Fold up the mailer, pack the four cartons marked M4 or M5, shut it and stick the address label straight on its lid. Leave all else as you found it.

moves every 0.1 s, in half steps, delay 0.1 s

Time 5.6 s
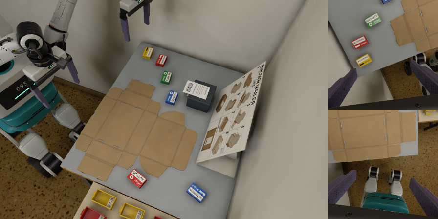C558 R412685382500600500441500419128e347644355 L475691473500600500442500419128e410649503

hold
B503500494
B510500480
B519499462
R502502494 L503502495 B525499448
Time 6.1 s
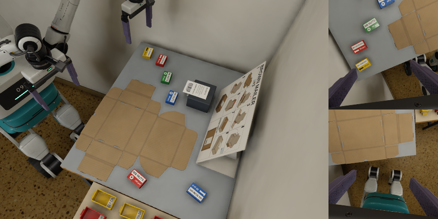C558 R412685377500600500438500422128e346644354 L479691466501600499438500421128e414649500

B528499443
B527499445
B522499455
B513499472
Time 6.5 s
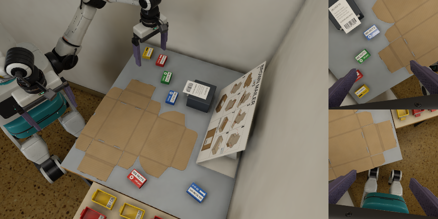C558 R412686355500600500426500433128e343644344 L493691432500600500426500433128e434649477

R499498504 B505499492
L498498506 B502500512
R501500504 B505501530
L501502502 B509501545
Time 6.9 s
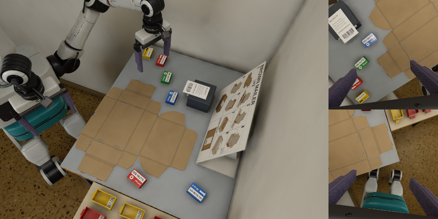C558 R413685353500600500425500434128e343644341 L494690429500600500426500433128e439649470

L501502502 B513500556
R502500501 B514500563
L499500502 B515501565
R499500502 B514501562
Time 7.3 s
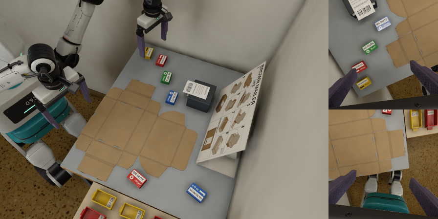C558 R427685363500600500438500421128e359644339 L493691452500600500439500421128e431649482

B512501554
B509500542
L499498498 B506500526
B502500510
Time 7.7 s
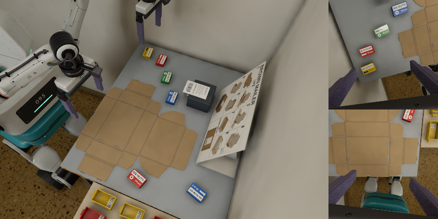C558 R437685373500600500451500413128e375644339 L489691471500600500451500413128e422649493

R499500498 L501500496
R499500498
hold
hold
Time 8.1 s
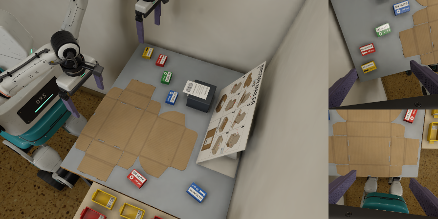C558 R438685373500600500451500413128e376644339 L489691472500600500452500412128e421649493

hold
R499504498500500500460 L497502497500500500460
R486528490500498500460e492502459 L473516483500498500460
R472554480502496499460 L449532466498494501460e475518541
R462574471502492499500 L432540451498494501460e471524548
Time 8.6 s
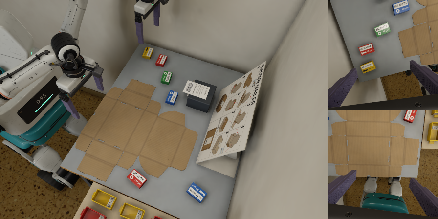C558 R437688373500600500452500412128e375644335 L487692470500600500452500412115e420649495

R456584470504492499460 L425546447498494501472e465518538
R454590469504492499478 L422548444495492503500e461512529
R455588468502492499500 L420548444495492503500e467512524
R458580470502492501500 L426546450497492503500e487522528
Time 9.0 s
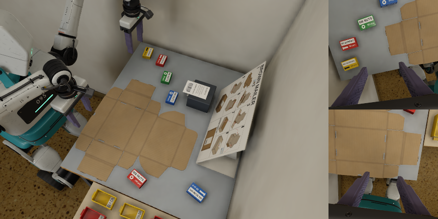C558 R427706366502600503457503410066e368645318 L470702459500600498457498410066e412653504

R463570476502494501500 L435540456497494503500e496522524
R472558480502494501500 L448532464497496503500
R477542484502496501500 L460524473498496501500
R488522491 L479512484498498501500
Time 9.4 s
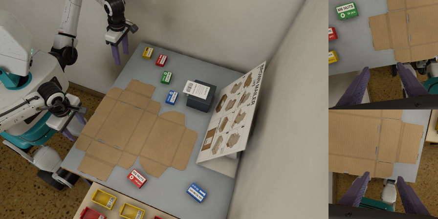C558 R419723360502600505462505407066e362649306 L455712448499600496462496408066e408657508

R496506499 L495504497
hold
R500500500
hold
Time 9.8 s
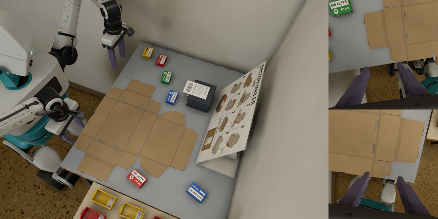C558 R418725360502600505462505407066e362649305 L453713447498600495463495407066e408657509

hold
L501500502498498499500
L500500506498496501500
L500500508496496501500
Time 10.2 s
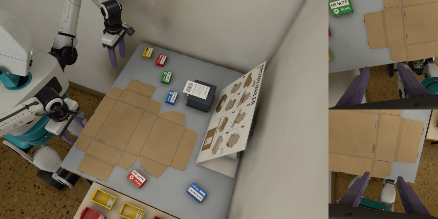C558 R418725359502600505462505407066e362650305 L453713448498600494464494407066e408657509

L499502510494494500500
L499502512494494500500
L501502513491492502500e487518517
L500504515489490503500
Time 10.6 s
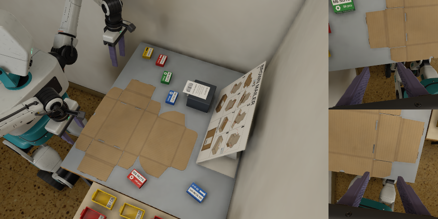C558 R418725359502600505462505407066e362650305 L453713450498599489468489406066e407661512

L498508516489492503500
L498510514489492503500
L497510512487490503500
L497512512486490505500e493542525
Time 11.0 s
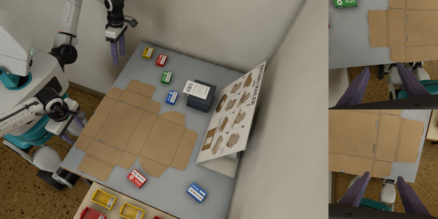C558 R418725359502600505462505407066e362650305 L453715453496598480475479405066e404667518

L496514509484492506500e498546524
L497516503483494508500e502550523
L496518499483496508500e507552520
L495520495483498508500e510552517
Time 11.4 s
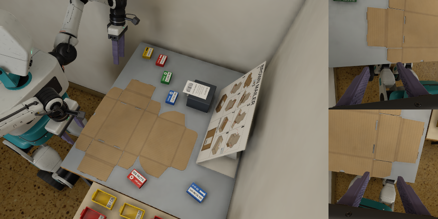C558 R418725359502600505462505407066e362650305 L452718455493594467482466408066e403678523

L494520490485500509500e514556516
L496518484485500509500e522558512
L495518480485502509500e525554507
L492518475487506509500e530554504
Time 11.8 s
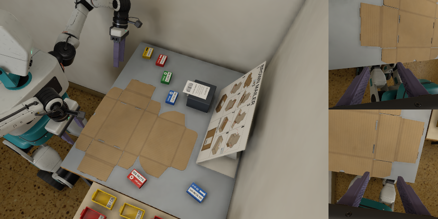C558 R418725359502600505462505407066e362650305 L451723452487588455485454413066e406690527

L491516471490508508500e535550499
L494514467490510506500e539542494
L493512465492512506500e542534490
L491510464496514507500e549528486
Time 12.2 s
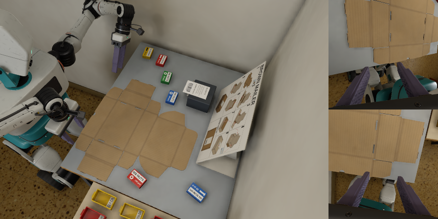C558 R418725359502600505462505407066e362649305 L449726445479583449482445418066e414701527

L491508464498514506500e550524484
L491506464499514502500e546516481
L488504466502514501500e546506481
L489502470506514500500
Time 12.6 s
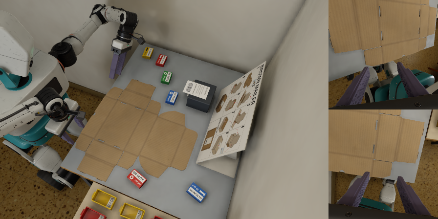C558 R418725359502600505462505407066e362650305 L447728437471582451475444421066e424706523

L490502475509514498500
L492502477511512497500e538486475
Re502494499 L492500481512512495500e531474477
L493500486514510495500e526470478
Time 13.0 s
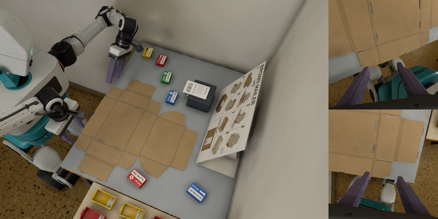C558 R418725359502600505462505407066e362649305 L445728431467586461465451420066e435704516

L496498491517508492500e525460476
L500496494519506490500e520452478
L500498500517504490500
L503498505517502490500e508460484
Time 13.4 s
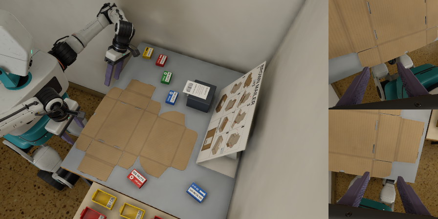C558 R418725359502600505462505407066e362649305 L444728430471592473459463417066e439697513

L504498507517500490500
L504494507515498489500e499460489
L506496510515498491500e494458492
L507494512515496491500e492460492
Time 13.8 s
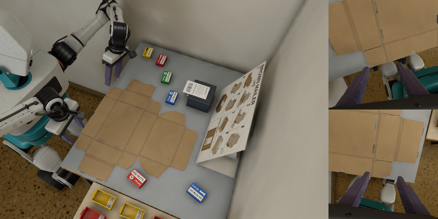C558 R418725359502600505462505407066e362649305 L445727431478596485457477413066e440689510

L509494515513496491500e491468494
L509494515512496493500e491472496
L507494514510494492500e488474497
L505494514510494492500e488476499
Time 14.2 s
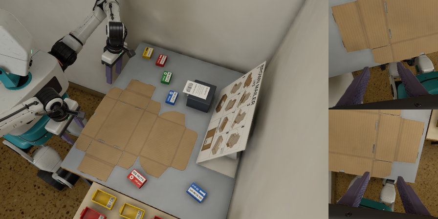C558 R418725359502600505462505407066e362649305 L447726435484599494459488410066e438681508

L505494512508496494500e488478499
L506496510505496495500e490484499
L504496507505496497500e492488500
L502498507505498497500
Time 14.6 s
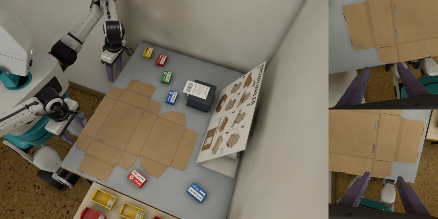C558 R418725359502600505462505407066e362650305 L448725437489599499462495408066e436676508

L501498504502498499500
hold
hold
R500506500 L501504498
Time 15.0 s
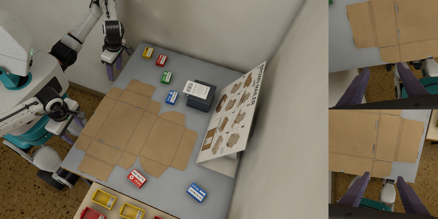C558 R418725359502600505462505407066e362650305 L448724438490599500463496407066e435676508

R500536500 L499520487497500495500
R502568499 L495540478496500493500e512520503
R500580500 L495556478494500490500e519538505
R500574500 L496564482492500490500e518552511
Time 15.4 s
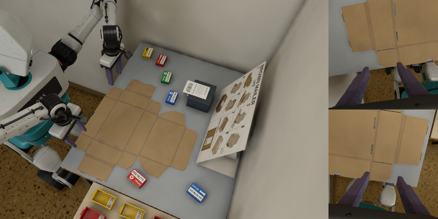C558 R418737359502600505462505407066e366652304 L448733434495600498463496407066e437680508

R499544502 L499560489494500492500e512546509
L499550496e509536506
R501500498 L500528500
L500508500
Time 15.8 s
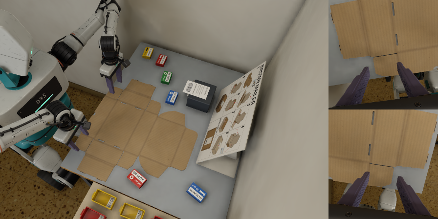C558 R418743360502600505462505407066e368654304 L447743433498600495463495407066e439687509

hold
hold
R499526502 L501526498e506516500
R501550502 L499550496e510528501
R501544502 L499544498e504516501
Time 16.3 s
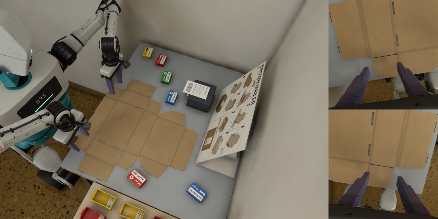C558 R418747359502600505462505408066e370655304 L447747432498600495463495407066e441691510

R499526502 L499526498e501508502
R499518502 L499518498
R499516502 L500516500
R500510500 L500512500
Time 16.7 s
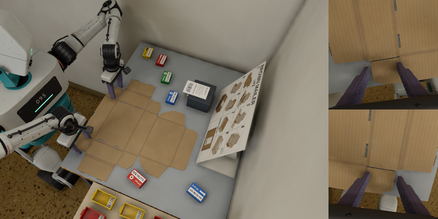C558 R418753360502600505462505407066e372656304 L447752432498600495463495407066e441692510

hold
hold
R501506504 L499508498
R504504509 L498504493
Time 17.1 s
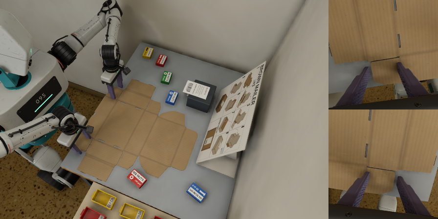C558 R418753360502600504462504407066e372656305 L447753432499600496463496407066e441691509

R507502514 L495502486
R506502516 L494502484
R505502514 L495502486
R504500509 L496502491
